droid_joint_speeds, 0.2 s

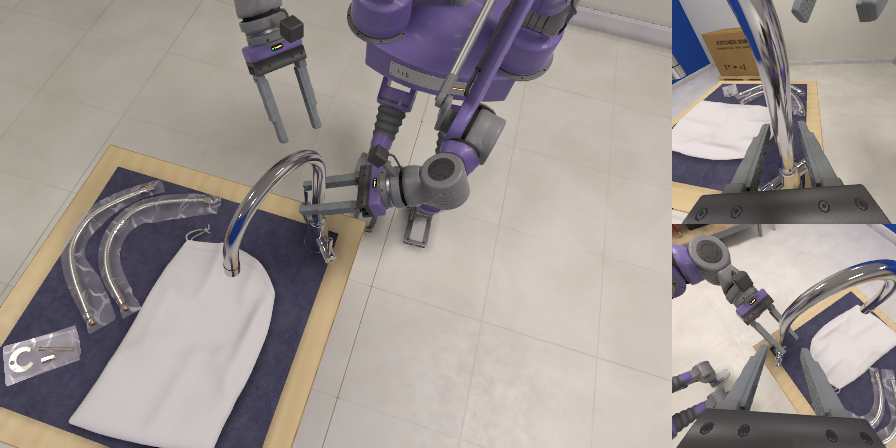R joints 15 2 90 37 67 106, 491 -180 302, 39 44 -81, 75 -66 0, 48. L joints -12 31 119 66 65 90, 535 -148 175, 18 -90 -41, -98 -20 0, 40. Torso joints 235. Camera 969 5 931, -46 -11 -88, -30 95 4

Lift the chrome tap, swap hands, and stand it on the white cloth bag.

[0.00, 0.00, 0.00, 0.00, 0.00, 0.00, 0.40, 0.00, 0.00, 0.00, 0.00, 0.00, 0.00, 1.00, 0.000]
